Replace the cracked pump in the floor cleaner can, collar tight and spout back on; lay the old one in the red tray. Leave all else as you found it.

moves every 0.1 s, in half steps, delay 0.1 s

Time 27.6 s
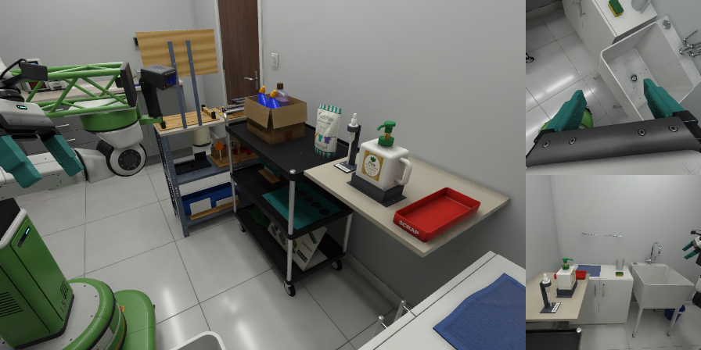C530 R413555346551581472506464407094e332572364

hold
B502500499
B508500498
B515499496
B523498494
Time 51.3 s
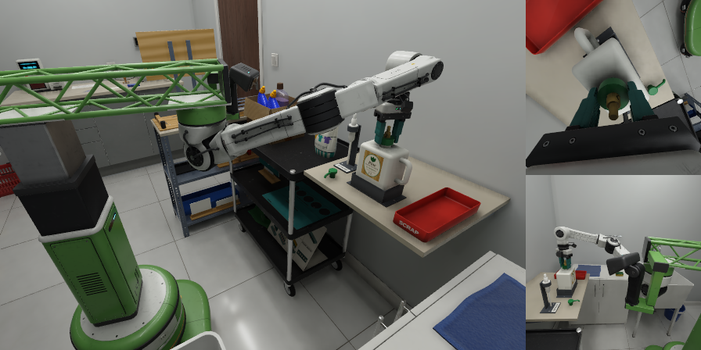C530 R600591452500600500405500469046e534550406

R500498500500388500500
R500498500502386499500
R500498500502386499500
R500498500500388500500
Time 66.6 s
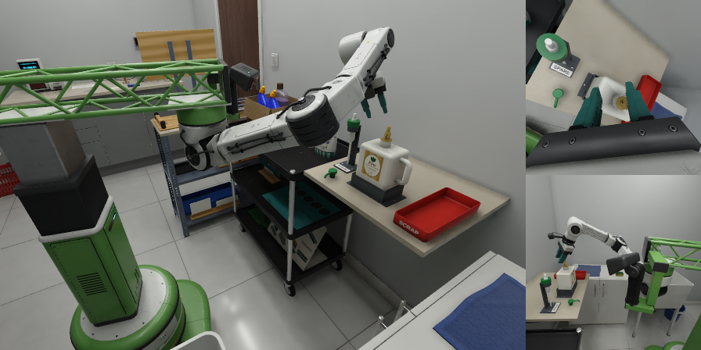C530 R596571464552584515579460452040e526551389

R509496460548552492500
R509498460548550494500
R510500462550546494500
R513516465550540492500
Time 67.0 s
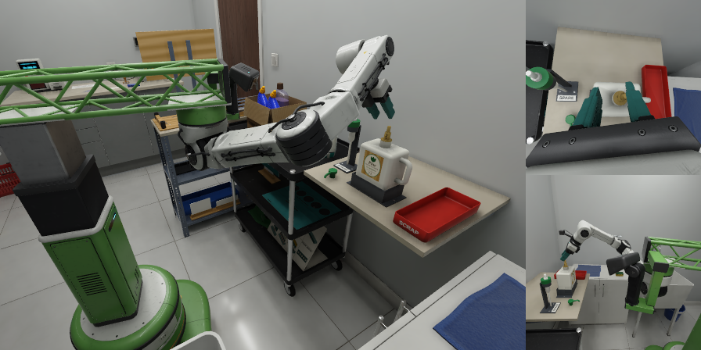C530 R599571455565572524549485414040e519557378

R515534473547534489500
R514548485534522488500
R511550495519508486500e490564474
R509546502509502487500
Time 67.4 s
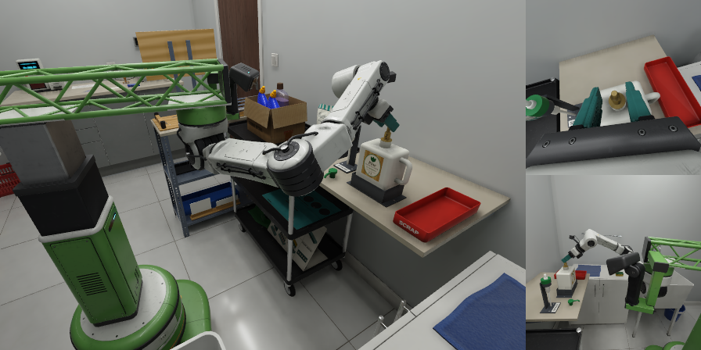C530 R602581452574560530537500407040e516571370

R507538502504500491460
R502522501501500496500
hold
hold
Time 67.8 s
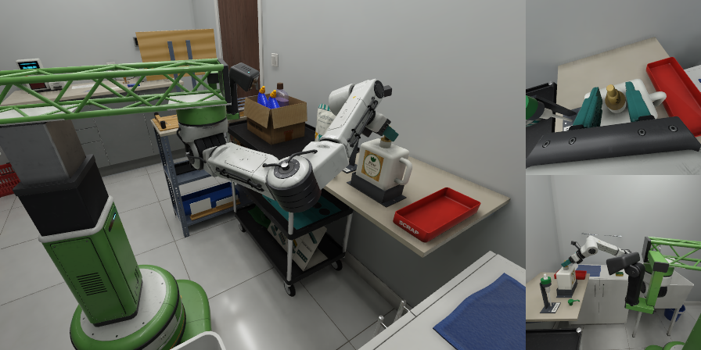C530 R602585452576557530536500407033e515576368

hold
hold
hold
hold
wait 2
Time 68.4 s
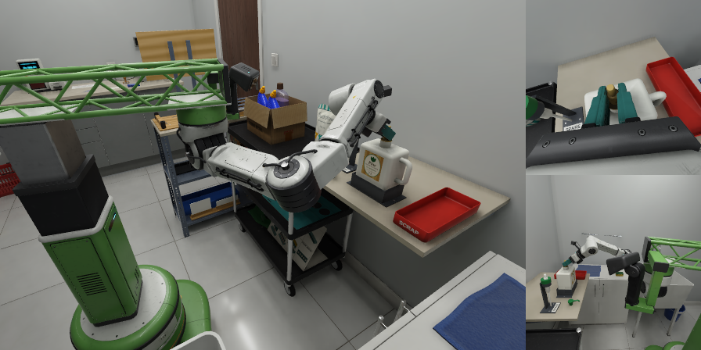C530 R602585452576557530536500407018e515576368

R500480500
R500458500
R500432500
R500414500
